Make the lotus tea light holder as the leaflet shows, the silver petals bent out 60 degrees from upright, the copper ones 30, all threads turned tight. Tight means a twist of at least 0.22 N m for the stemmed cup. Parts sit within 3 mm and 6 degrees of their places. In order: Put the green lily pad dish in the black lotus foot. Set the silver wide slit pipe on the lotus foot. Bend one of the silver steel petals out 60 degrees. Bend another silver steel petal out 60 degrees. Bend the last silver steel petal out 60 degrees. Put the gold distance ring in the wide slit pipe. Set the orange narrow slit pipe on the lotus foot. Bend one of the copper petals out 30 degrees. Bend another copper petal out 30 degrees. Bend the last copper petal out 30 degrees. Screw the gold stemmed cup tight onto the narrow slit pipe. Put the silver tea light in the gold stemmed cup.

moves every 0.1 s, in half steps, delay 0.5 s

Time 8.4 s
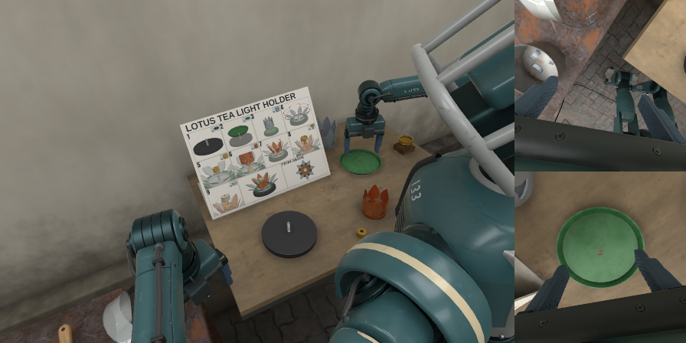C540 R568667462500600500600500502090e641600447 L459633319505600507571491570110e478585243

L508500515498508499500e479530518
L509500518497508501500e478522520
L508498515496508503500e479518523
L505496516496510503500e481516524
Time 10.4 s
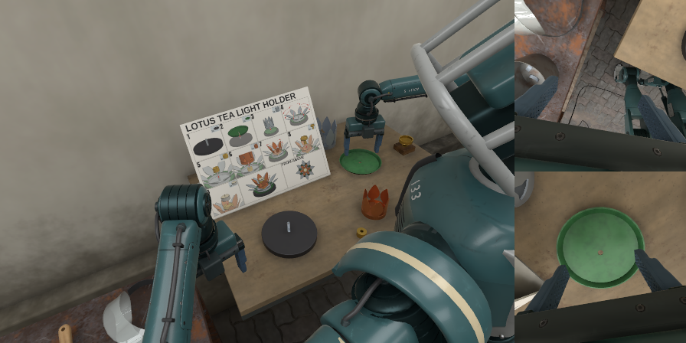C540 R568667462500600500600500502090e640600447 L463632328500600500583500556110e464605258

R501532498
R500520500
hold
hold
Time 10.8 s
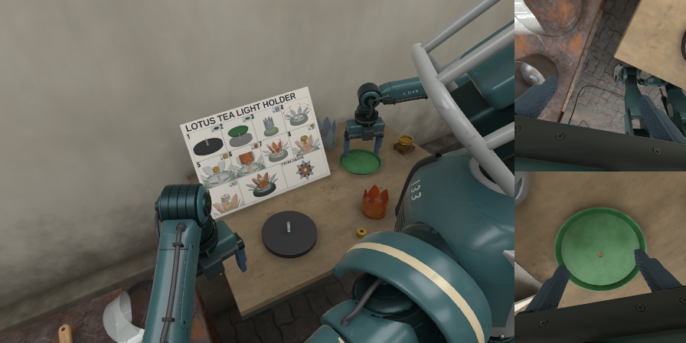C540 R568671461500600500600500502090e640602447 L463632328500600500583499556110e464605258

hold
R500500500500500500520
R500500500500498500500
hold
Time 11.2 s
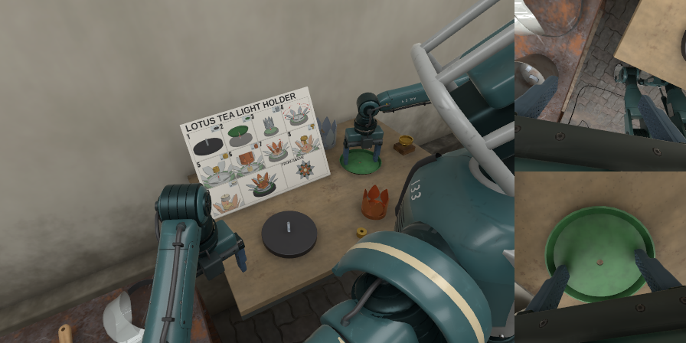C540 R568677461500600500600500502090e639603447 L463632328500600500583499556110e464605258

hold
hold
R500498500502498501500
R498482499
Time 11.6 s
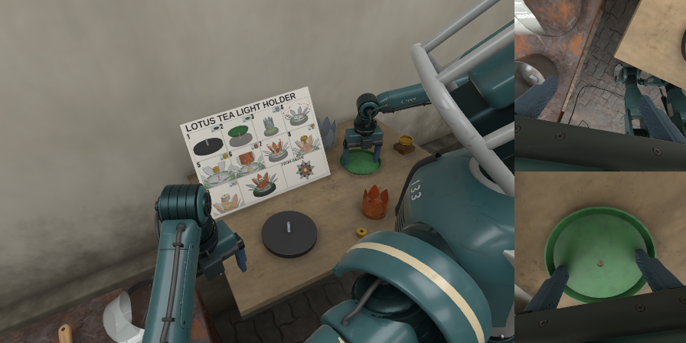C540 R568677461500600500600500503100e639603447 L463632328500600500583499556110e464605258

R496460495
R487430486
R476414474
R456418450
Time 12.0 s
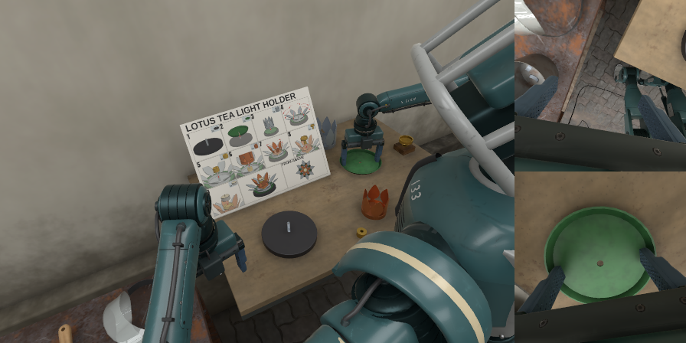C540 R568677461500600500600500504103e639603447 L463632328500600500583499556110e464605258

R439432432498500499500e449466511
R423452414
R416468406
R412484401
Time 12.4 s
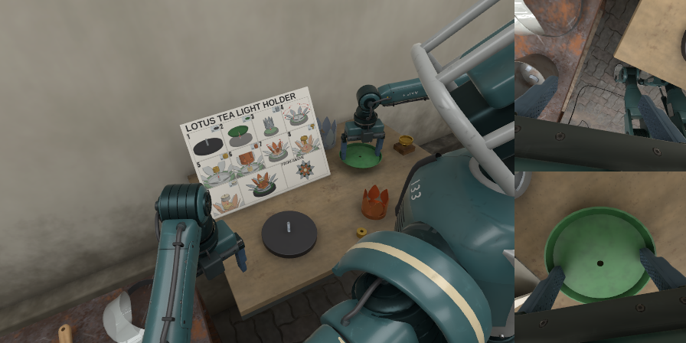C540 R566664458500600501600500504103e639600447 L463632328500600500583500556110e464605258

R414492402500502500500
R412498401e391486492
R414502402
R414508402
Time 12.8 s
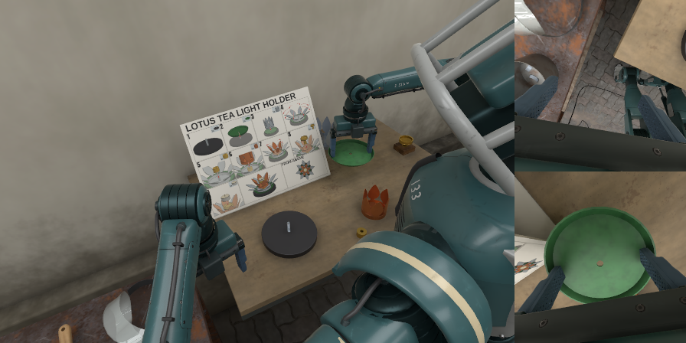C540 R551654442500600500600500504103e624594450 L463632328500600500583500556110e464605258

R412510401
R414514402499500502500
R413516404
R419520410
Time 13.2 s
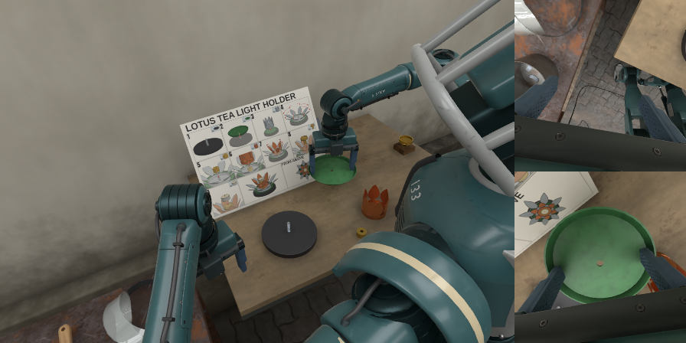C540 R532653422501600501600499503103e601592449 L463632328500600500583500556110e464605258

R424522417
R444522439
R466520462
R483514484
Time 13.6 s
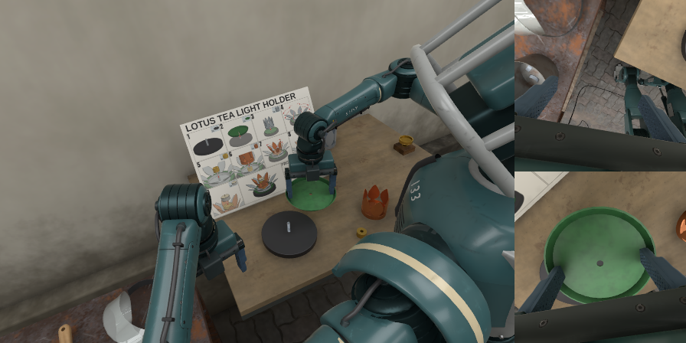C540 R514656401500600500600500503103e577594440 L463632328500600500583500556110e464605258

R495508497
hold
hold
hold
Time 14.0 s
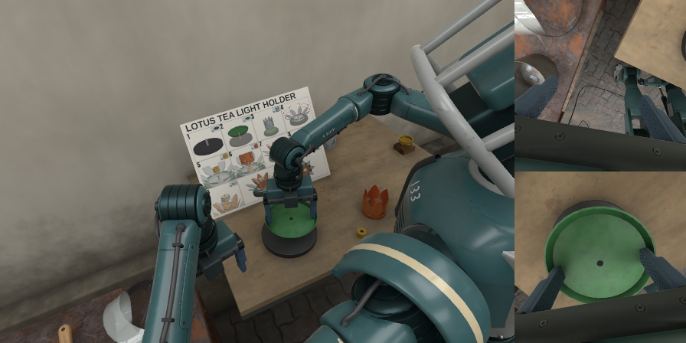C540 R502661387500600500600500503103e563597429 L463632328500600500583500556110e464605258

hold
hold
hold
hold
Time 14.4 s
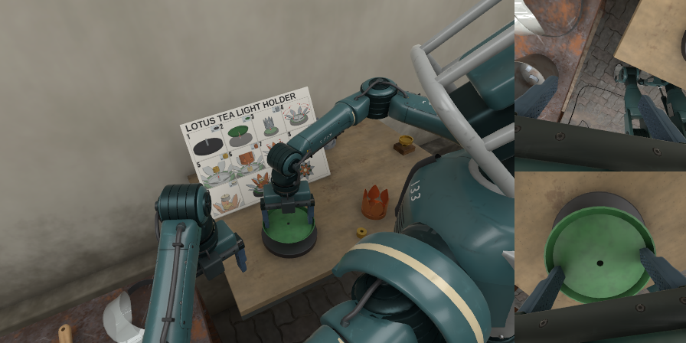C540 R501662387500600500600500503103e562598429 L463632328500600500583499556110e464605258

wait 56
R500500504
R498500508
R497502510
R498502508
R499504506
R501508503
R500514500
R500524500
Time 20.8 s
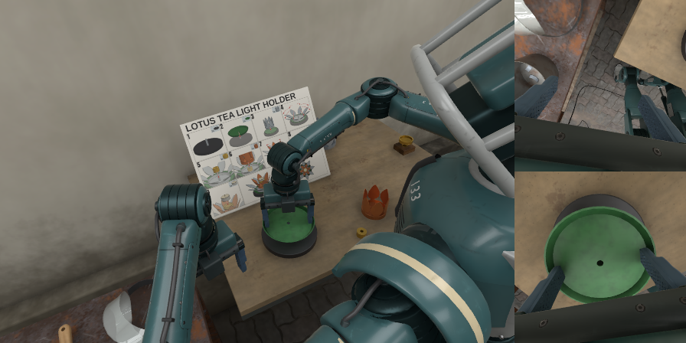C540 R501662388500600500600500503104e563598429 L463632328500600500583499556110e464605258

R498530499
R500532500
R500528500
R498518499
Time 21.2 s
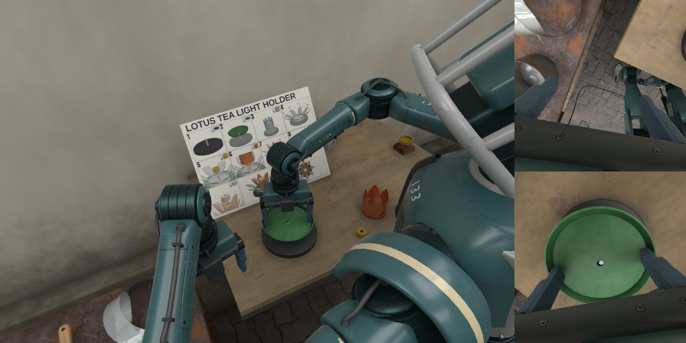C540 R501664389500600500600500503104e563599429 L463632328500600500583499556110e464605258

R498508499
hold
hold
hold
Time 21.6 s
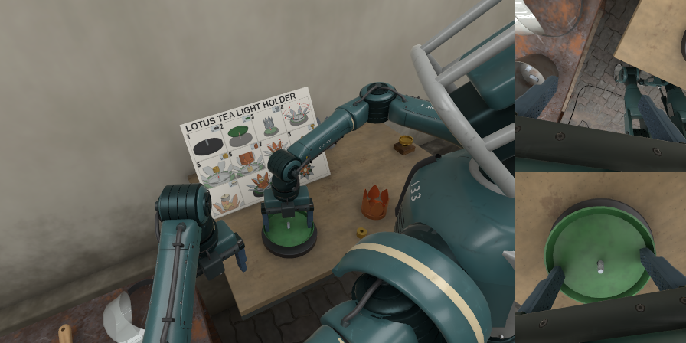C540 R501670389500600500600500503104e562603429 L463632328500600500583499556110e464605258

hold
hold
hold
hold
hold
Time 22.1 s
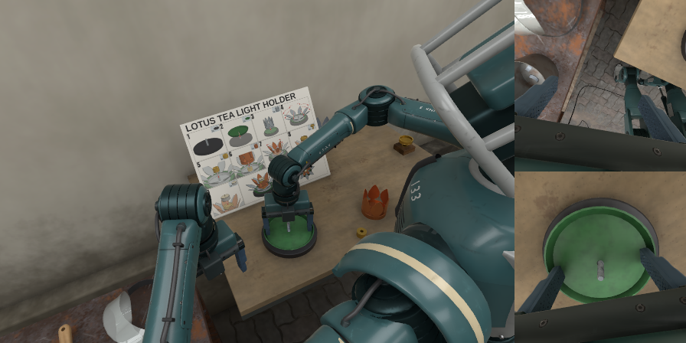C540 R501672389500600500600500503104e562603429 L463632328500600500583499556110e464605258

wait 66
R499500502500502500490
hold
hold
R500500500
R503494499
R506476501500498500500
R516456504500496500500e514466512
R541442513500494500500
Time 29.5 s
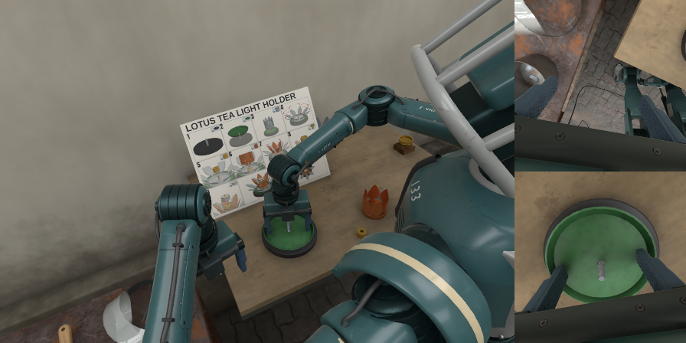C540 R500672389500600500600500502094e562603429 L463632328500600500583499556110e464605258

R567440524500494500500
R590446539500494500500
R602456551500492500500
R603464561498492499500
